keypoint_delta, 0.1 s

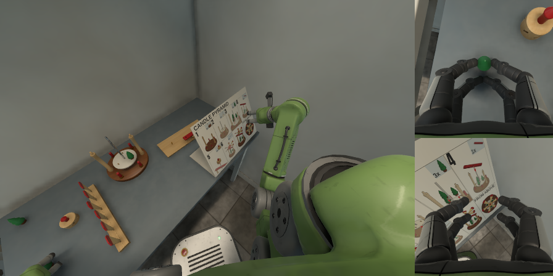R 241 462 512, -9 71 70, 99 0 14, 51, tips 18 -34 147, 18 34 147, -18 34 147, -18 -34 147. L -544 645 -53, -41 87 26, 53 0 84, 21, tips 19 19 146, 18 -18 146, -18 -7 144, -18 6 144. Base. Camera 676, 0 78 63, 100 0 0

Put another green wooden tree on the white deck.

R500500500496500499504500501t500500500i500500500m500500500r500500500 L497469512490499489505498514t500493498i500510497m500505498r500495498 B500500500
